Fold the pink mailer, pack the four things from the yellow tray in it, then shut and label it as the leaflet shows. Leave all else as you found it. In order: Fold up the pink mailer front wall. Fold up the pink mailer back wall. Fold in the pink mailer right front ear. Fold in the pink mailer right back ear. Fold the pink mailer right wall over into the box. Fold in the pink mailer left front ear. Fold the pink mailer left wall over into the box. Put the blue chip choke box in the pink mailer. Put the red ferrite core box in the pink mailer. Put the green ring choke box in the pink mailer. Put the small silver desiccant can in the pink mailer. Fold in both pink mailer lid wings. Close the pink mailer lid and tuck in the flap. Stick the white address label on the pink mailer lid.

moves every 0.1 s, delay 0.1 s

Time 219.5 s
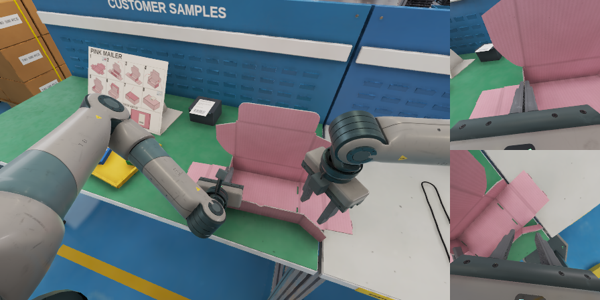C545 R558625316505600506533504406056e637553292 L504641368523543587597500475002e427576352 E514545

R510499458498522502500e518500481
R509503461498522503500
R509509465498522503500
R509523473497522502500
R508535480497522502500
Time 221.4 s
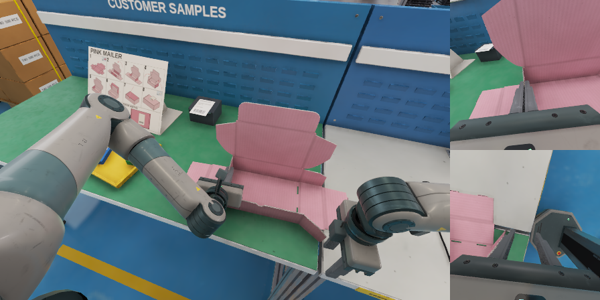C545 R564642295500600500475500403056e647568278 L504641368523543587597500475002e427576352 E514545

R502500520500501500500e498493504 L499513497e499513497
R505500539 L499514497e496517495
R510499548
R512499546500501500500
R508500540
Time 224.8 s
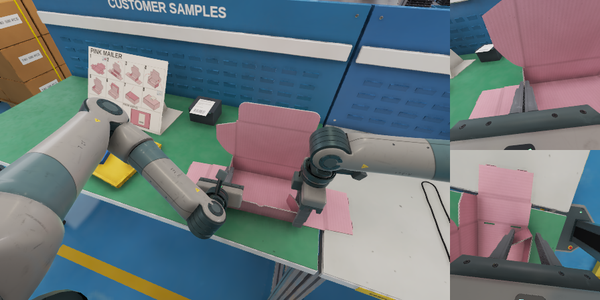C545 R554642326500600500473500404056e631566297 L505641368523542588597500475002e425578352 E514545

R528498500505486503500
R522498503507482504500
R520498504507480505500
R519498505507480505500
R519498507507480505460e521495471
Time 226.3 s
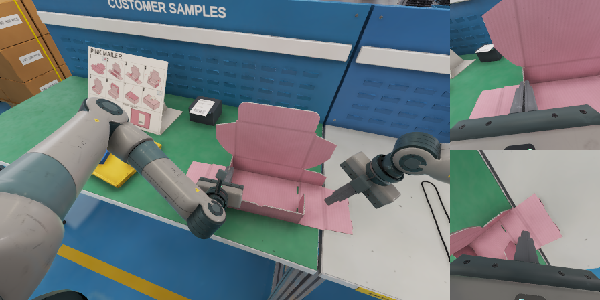C545 R579641338470594517552531421000e655564264 L504641368523542588597500475002e425578352 E514545

R513500516507479505500
R513500516507480505500
R512500516507480505500e500503499
R512500517508480505500
R511500518508479505500
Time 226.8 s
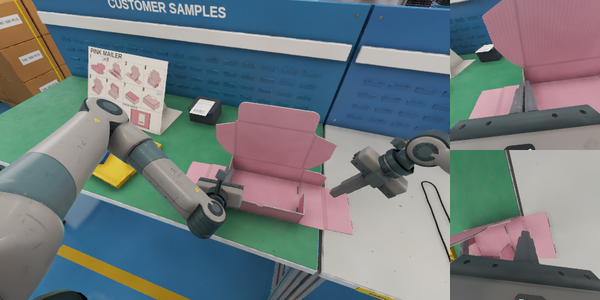C545 R585641345458589516570544444000e656566262 L504641368523542588597500475002e425578352 E514545

R511501521508480505500
R511502532509481506500
R509503543511483507500
R499504546511486507500
R486504543510489506500
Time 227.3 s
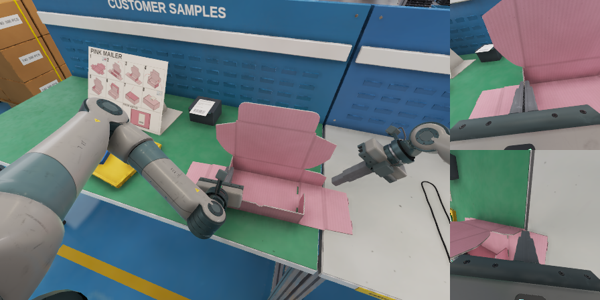C545 R589642359445582515577557471000e651572269 L504641368523542588597500475002e425578352 E514545

R471503530507494504500
R464502518504497503500e485507522
R472501508
R485500503
R496500501
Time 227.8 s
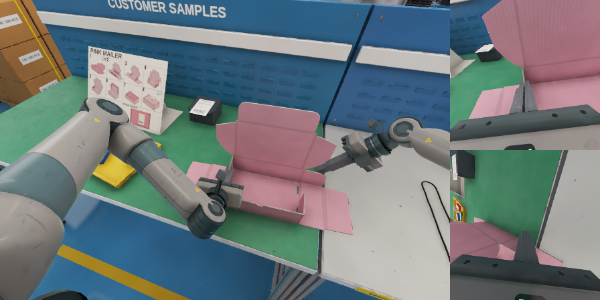C545 R579643367440579516576562479000e646575277 L505641368523542588597500475002e425578352 E514545

hold
hold
R501500487504500498500
R501500474507501495500
R498500465511501491500
R491500465512501487500
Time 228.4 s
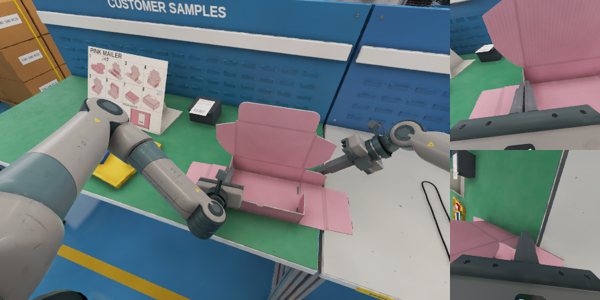C545 R579643362443580521578560482000e651574269 L504641368523542588597500475002e425578352 E514545

R481500469513501485500
R472500473513502485500
R463500479513503484500
R458500486513503484500
R459499497513504484500
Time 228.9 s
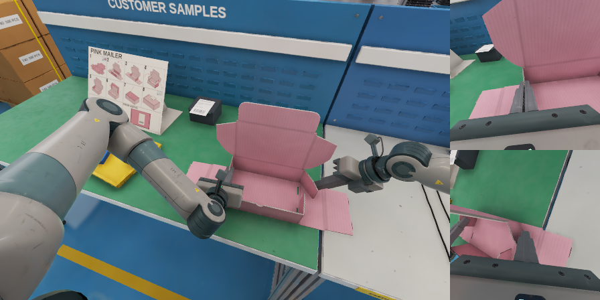C545 R569644350463585538589544490000e652572267 L504641368523542588597500475002e425578352 E514545

R464499505512505485500
R467499513510505487500
R470499520508505488500
R479499523505504490500
R486500522503504493500
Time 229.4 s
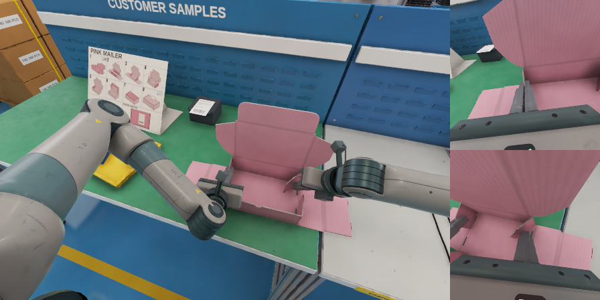C545 R555643353484583553596525488000e641578283 L504641368522541588597500476002e426579352 E514545

R492500519501502496500
R497500513500501498500
R503500498495501499500
R509499482490502499500 L499514498497501501500
R518499474484503499500 L499511500494501502500
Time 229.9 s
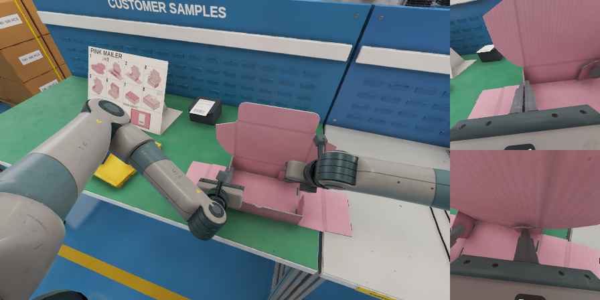C545 R553643358490585552597520485000e637577288 L504641368522541588597500476002e426579352 E514545

R526499472481502499500 L500507501490501503500
R537497471481501499500e518475485 L500504502487501503500
R546494470483500498500e524473477 L500502502486501503500
R554494469484500497500 L500503501490501502500
R559496470484499496500
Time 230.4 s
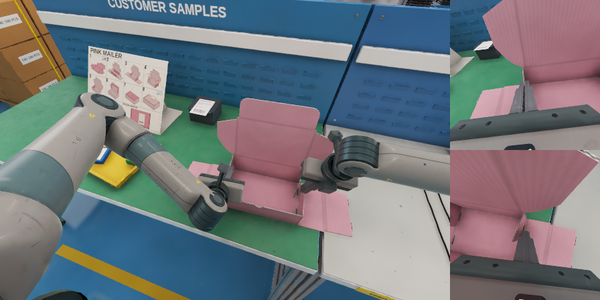C545 R567642345493595530597514479000e645567280 L505640368521551584597500475002e423573352 E514545

R561498471483499496500 L500508498
R562500473483499496500 L499510498499501500500
R558503475484499496500 L499513497
R551507479486499496500 L499515498
R536514485 L499515498497500501500
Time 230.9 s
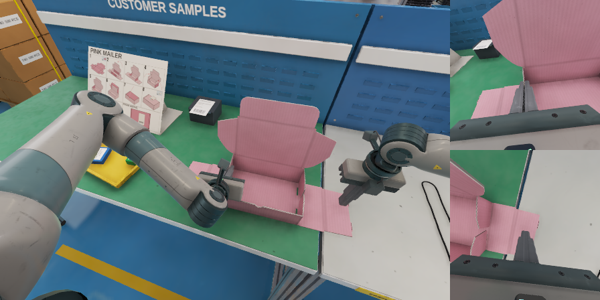C545 R593642334498600506598503478000e653562268 L504640368522549584597500475002e423575352 E514545

R521520492495500498500
R509517497
R503510500
hold
R499500500
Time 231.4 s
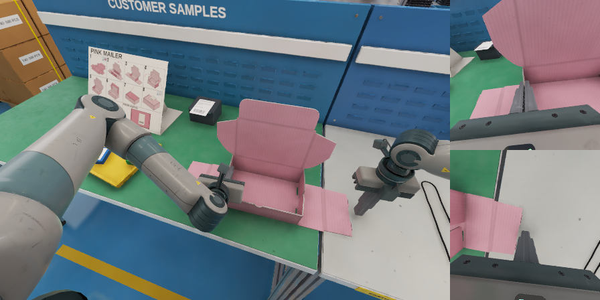C545 R601648331500600500598500478000e654564267 L505640368521547585597500476002e424576352 E514545

hold
R499500500
R497504498500501500500
R496509496
R496511496500501500500
